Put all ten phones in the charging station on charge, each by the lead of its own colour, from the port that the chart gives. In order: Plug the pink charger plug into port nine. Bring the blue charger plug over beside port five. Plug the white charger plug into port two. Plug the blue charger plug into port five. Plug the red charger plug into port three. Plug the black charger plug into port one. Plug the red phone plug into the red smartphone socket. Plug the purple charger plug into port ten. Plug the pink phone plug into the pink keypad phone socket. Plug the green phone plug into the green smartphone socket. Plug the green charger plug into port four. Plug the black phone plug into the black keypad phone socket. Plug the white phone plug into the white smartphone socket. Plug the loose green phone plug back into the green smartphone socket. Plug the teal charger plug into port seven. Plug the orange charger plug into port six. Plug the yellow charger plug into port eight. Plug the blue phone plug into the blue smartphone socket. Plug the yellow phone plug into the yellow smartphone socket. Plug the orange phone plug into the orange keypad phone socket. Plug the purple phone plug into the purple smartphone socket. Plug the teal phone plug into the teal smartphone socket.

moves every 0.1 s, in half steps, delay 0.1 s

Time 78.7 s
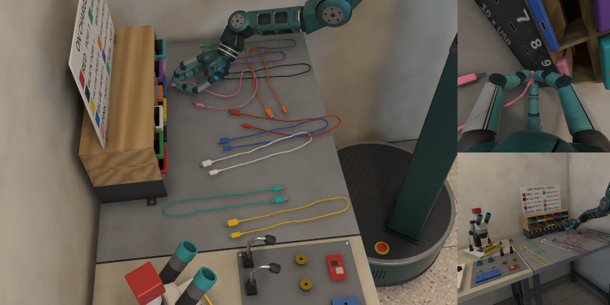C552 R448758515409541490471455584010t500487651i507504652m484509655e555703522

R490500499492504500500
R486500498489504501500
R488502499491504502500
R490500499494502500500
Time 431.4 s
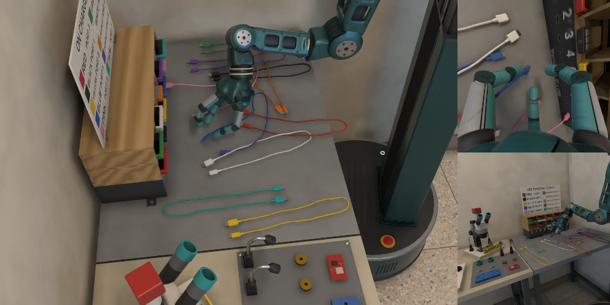C552 R472755469442575470427467559046t500469652i527516652m473515652e556717506

R498472491514500473500
R499478498509500482500
R500492500
hold
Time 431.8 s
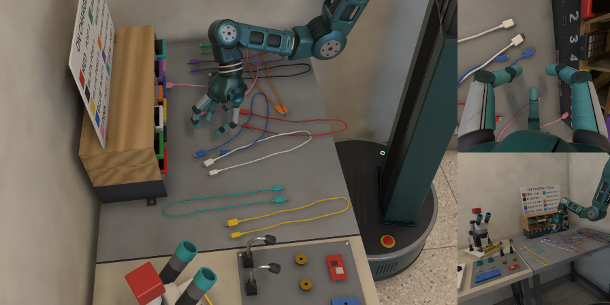C552 R472751467454586477422474557046t500469652i527516652m473515652e547714503

hold
hold
hold
hold
hold
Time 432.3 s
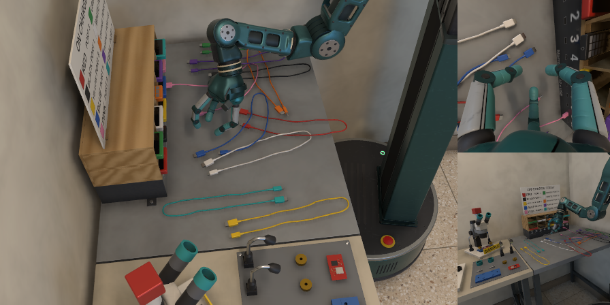C552 R472751467454586476422474557046t500469652i527516652m473515652e547714503

hold
Rt500503500i498499500m502499500
Rt500508500i493496500m507496500
Rt500512500i490494500m510494500
Rt500512500i490494500m511494500
Rt500505500i491495500m506496500
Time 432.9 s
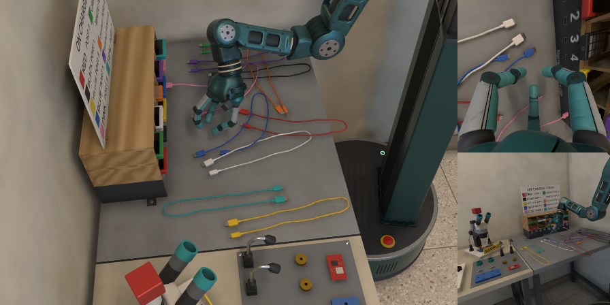C552 R472751467454586476422474557025t500481653i519511653m482510653e547714503

Rt500505500i496497500m505497500
Rt500501500i499500500m501499500
Rt500505498i496498497m506497497
Rt500502500i498499500m502499500
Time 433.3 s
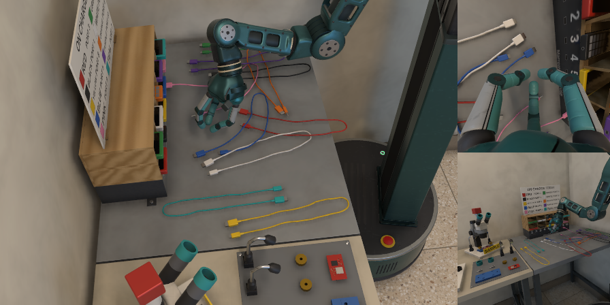C552 R472751467454586476422474557014t500485652i514508652m487508652e547714503

Rt500503499i496498499m504498499
Rt500505498i493496497m507496497
Rt500499501i500500501m499501501
hold
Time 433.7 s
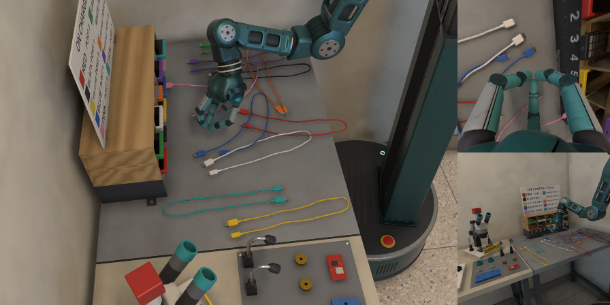C552 R472751467454586476422474557004t500489651i509505650m492505650e547714503

hold
R500502500t500499500
Re504486501
Re506474502
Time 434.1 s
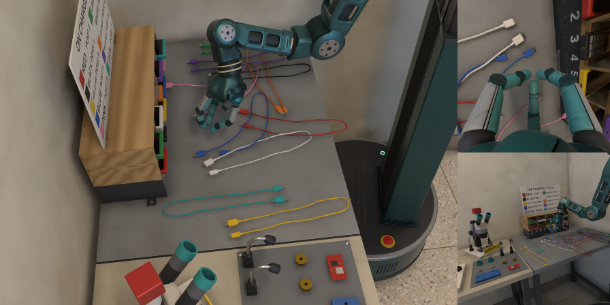C552 R472751467454586476422474557011t500486652i512507653m488507653e547713504

Re506468502
Re506470502
R500498500e504474501
Re502480501
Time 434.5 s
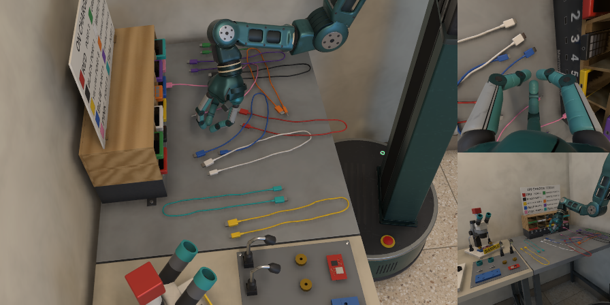C552 R472751467454586476422474557011t500486652i512507653m488507653e549707504

hold
hold
hold
hold
R486492482502502492500
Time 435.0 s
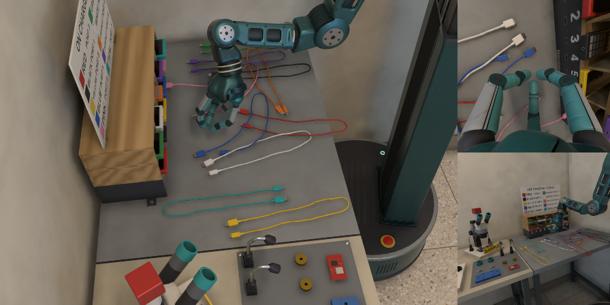C552 R472751467454586476422474557011t500486652i512507653m488507653e549706504

R472486465507506483500
R468484460515510469500
R474488468520512458500
R477486471517510461500
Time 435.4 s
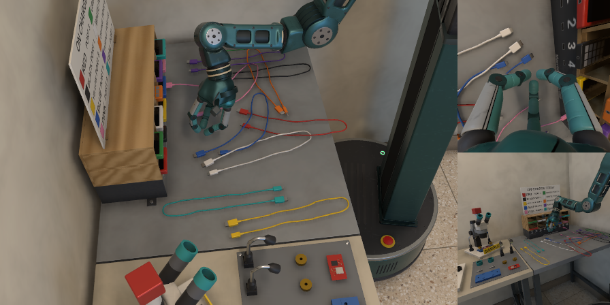C552 R468749461468594485422483560012t500486652i512507653m488507653e533697496

R480488474511504474500
R490490485506502487500
R497496495
hold
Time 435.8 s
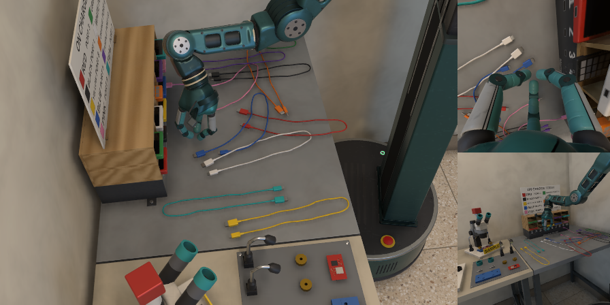C552 R465747457484598494422491562012t500486652i512507653m488507653e523688492

hold
Rt500496499i502501500m497502500
hold
Rt500496500
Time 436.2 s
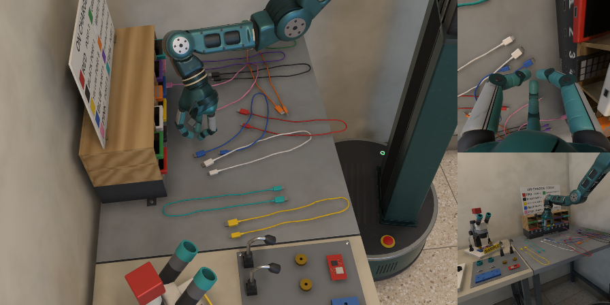C552 R465747457484598493422491562015t500484652i513507653m486508653e523688492

Rt500494501m497502500
hold
Rm497502500
Rm497502500
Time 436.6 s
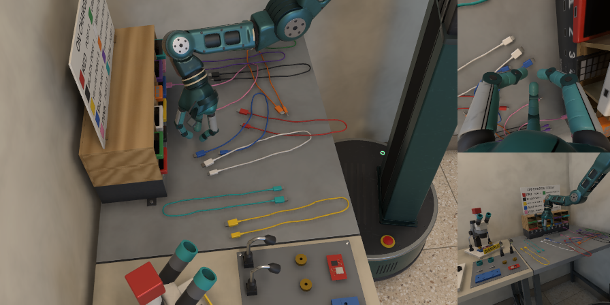C552 R465747457484598493422491562022t500477652i514508653m483510653e523688492

Rm497502500
hold
hold
R500504500
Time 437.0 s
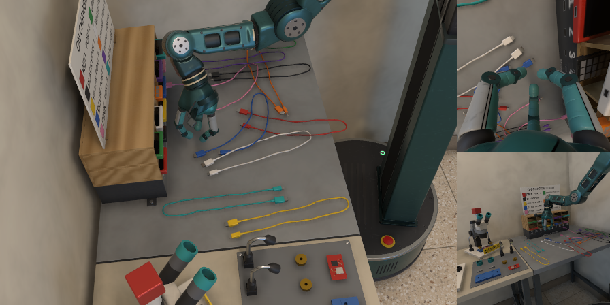C552 R465747457484598493422491562025t500477653i514508653m480512653e523688492

R500514500e500512500
R500522500e500524500
R500522500e500526500
R500512500e500514500
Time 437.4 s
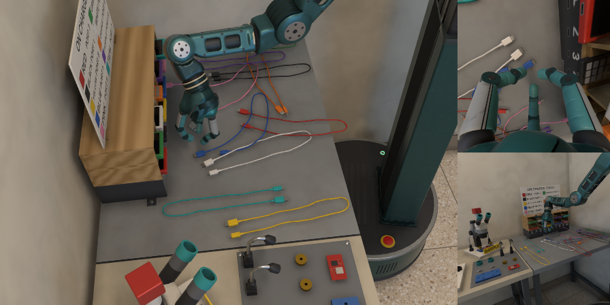C552 R465751457484598493422491562025t500477653i514508653m480512653e523692492

hold
hold
R500522500501500498500
R499544498502500494500
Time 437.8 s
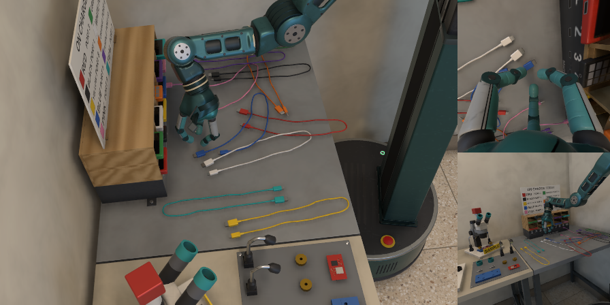C552 R465753457484598493422491562025t500477653i514508653m480512653e523692492

R499552496502498492500
R499550496502498494500
R501540498
R502526501
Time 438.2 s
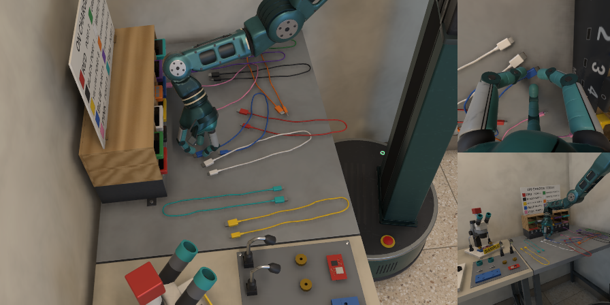C552 R465764456488599495421494561025t500477653i514508653m480512653e518687490

R499516502
R499508502
R500506500
hold
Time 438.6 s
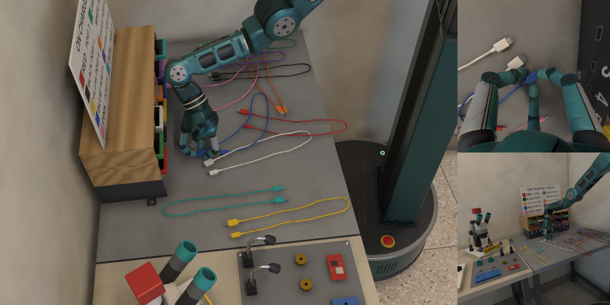C552 R465766456488599494421494561025t500477653i514508652m480512653e517685490

hold
R502504501
R502504501501500498500
Ri501501501m499501499
hold
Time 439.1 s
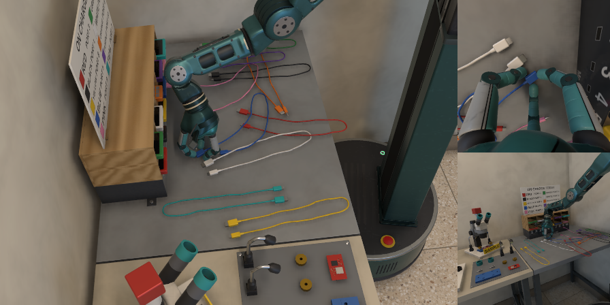C552 R465766456488599495421494561025t500477653i513508652m480512653e516685489

Ri502501502
Rt500507500m505497501
Rm505497501
Ri503502502
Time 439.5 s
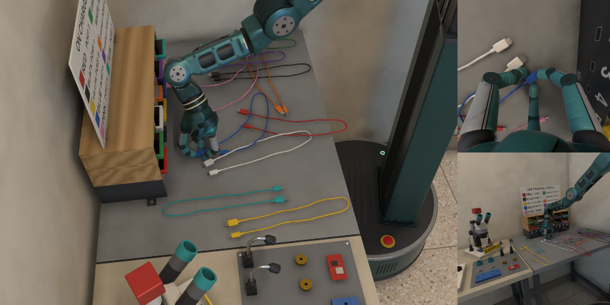C552 R465766456488599495421494561020t500482653i515508653m482510653e516685489

Ri501501501m505497501
Rt500502500i500500499
Rt500503499i499499498m505497500
Rt500504499i498499498m505497500
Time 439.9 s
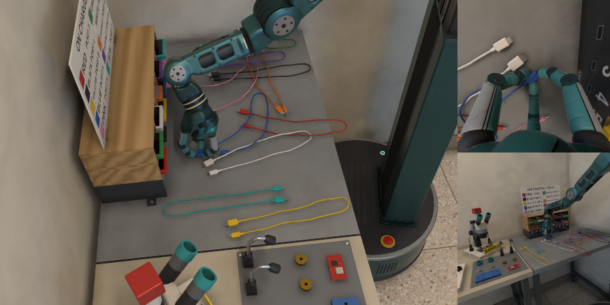C552 R465766456488599495421494561018t500483653i515509653m485509654e516685489

Rt500505498m505497500
Rt500505498m506497499
Rt500505497m508496498
Rm510494496
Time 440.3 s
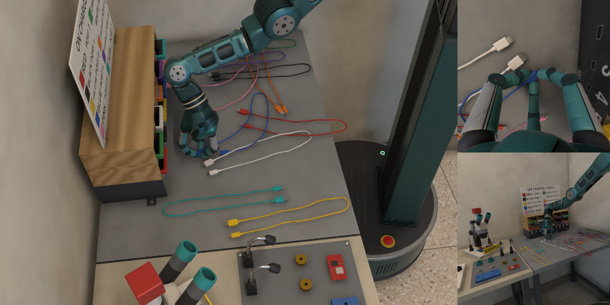C552 R465765456488599495421494561016t500484652i514508652m486508655e516685489

Rt500505497m510494495
Ri500500501m510494495
Rt500506497m510494495
R501500498m507496497
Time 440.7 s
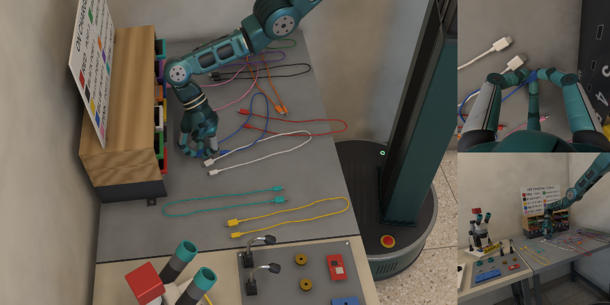C552 R465766456488599495421494561015t500483652i514508653m487508654e516685489

R501492498t500508498
R501482498
R500474500t500508498
R502480501
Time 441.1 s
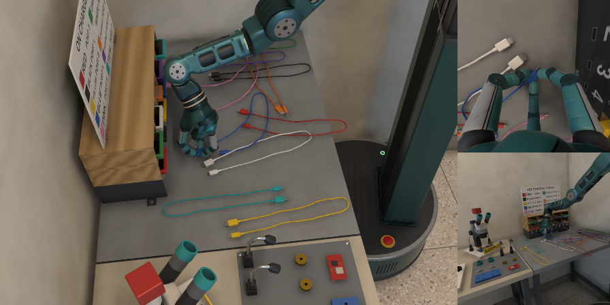C552 R465762456488599495421494561016t500484653i514508653m486508655e518687490

hold
R500498500
hold
hold
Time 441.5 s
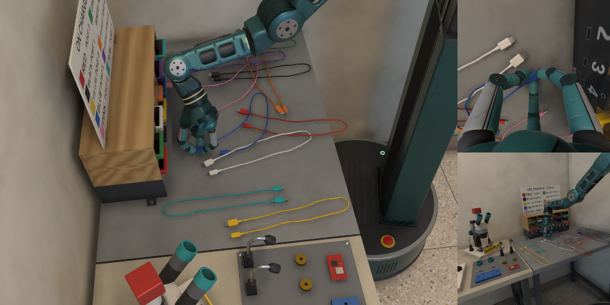C552 R465761456488599495421494561016t500485653i514508653m486508655e519687490

hold
Rt500499498i495497499
hold
Rt500500497
Rt500503497i497498500
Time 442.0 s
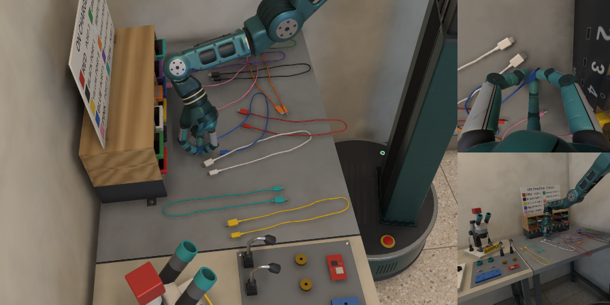C552 R465761456488599495421494561014t500481653i510506652m488507654e518687490

Rt500507498i496498500
Rt500509499i496498500
hold
Rt500503500i500500499
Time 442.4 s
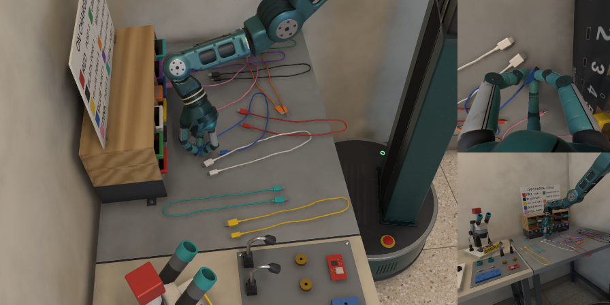C552 R465761456488599495421494561012t500482653i509505654m487507654e518687490

Rt500504499i502501499
Rt500506498i505503500
Rt500508496i504502499
Rt500510495i500500499
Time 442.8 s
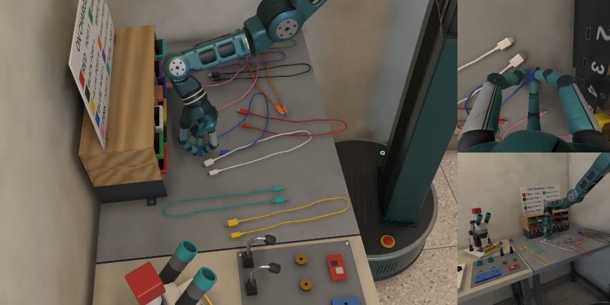C552 R465761456488599495421494561014t500482654i511507653m487507654e518687490

Rt500511494i497499500
R500498500t500510494
R500488500498500508500
R501474502493500517500
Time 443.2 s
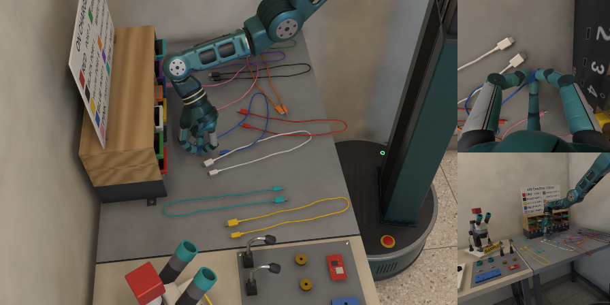C552 R465760456486599494421493561012t500486651i510506653m485509655e520689491

R500464506490502528500
R497454512488506536500
R490434520490510537500
R480412528491514533500
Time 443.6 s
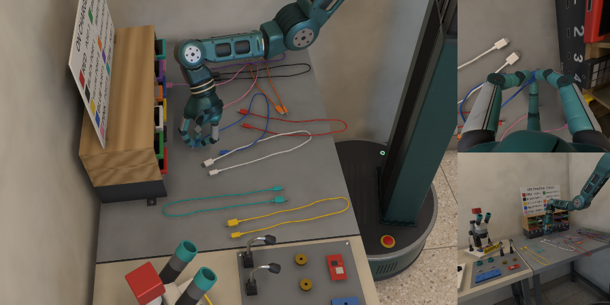C552 R463750458464592488427480565012t500486651i510506653m485509655e534701496

R472402534492518527500
R468402539492520521500
R466402540493520517500
R464404540496520515500
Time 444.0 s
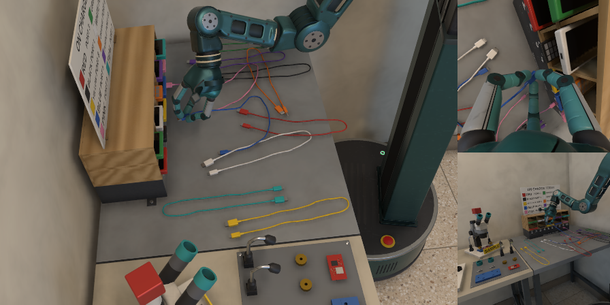C552 R457731465449585488438473574012t500486651i510506653m485509655e535702500

R459412536497518510500
R451426532498516506500
R448460521500510500500
R452494509502506494500
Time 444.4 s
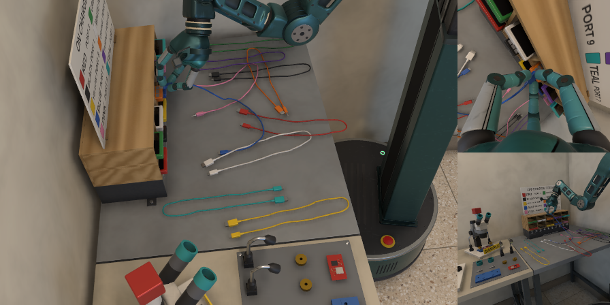C552 R448714472442581493450471582012t500486651i510506653m485509655e526697501

R468508501500502494500
hold
R500500500500500500500
hold
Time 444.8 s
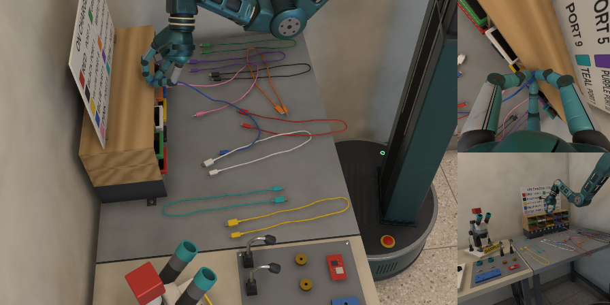C552 R443715473445583494450473582012t500486651i510506653m485509655e523694500

hold
hold
hold
hold
